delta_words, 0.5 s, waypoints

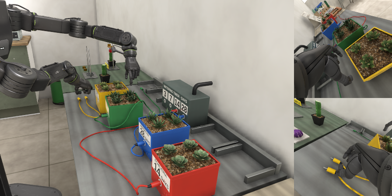R -330 439 1110, -18 93 31, 87 0 50, 11, tips 14 23 91, 15 56 91, 6 37 62, -8 34 56, -18 33 50. L -88 351 1068, -12 99 7, -36 -11 93, 45, tips 12 0 101, 13 -78 102, 5 -36 63, -8 -34 55, -18 -33 50. Base. Camera 1300, 0 38 92, 100 -1 0

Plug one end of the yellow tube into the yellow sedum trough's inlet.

R right 17 down 38 away 5 cw 1t500499500i500500500m500500500l500500500 L right 0 close 1t500500500i500500500m500500500r500500500l500500500
